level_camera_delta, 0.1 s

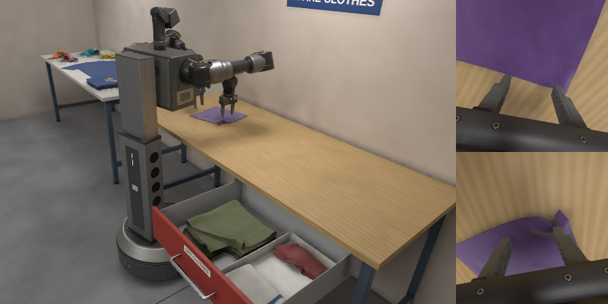R 25 727 2027, -3 99 10, -77 4 -64, 64. L -161 726 2171, 11 99 2, -54 8 -84, 63. Base. Camera 968, 2 44 90, 100 -4 0

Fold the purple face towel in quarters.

R520499535496482499500 L531499525496506505500
